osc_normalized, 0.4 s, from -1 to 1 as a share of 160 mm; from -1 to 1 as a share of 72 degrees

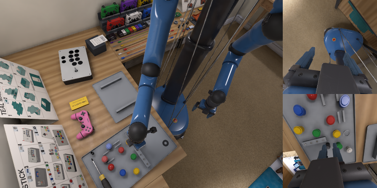R 576 -76 886, 0 0 -100, -49 -87 1, 21. L 180 216 792, 0 0 -100, 0 -100 0, 94. Base. Camera 739 -33 1734, -45 -15 -88, -45 89 8

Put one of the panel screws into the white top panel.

[0.070, 0.146, -0.270, -0.007, -0.004, 0.006, 0.55, 0.000, 0.000, 0.000, 0.000, 0.000, 0.000, -1.00, 0.000, 0.000, 0.000]
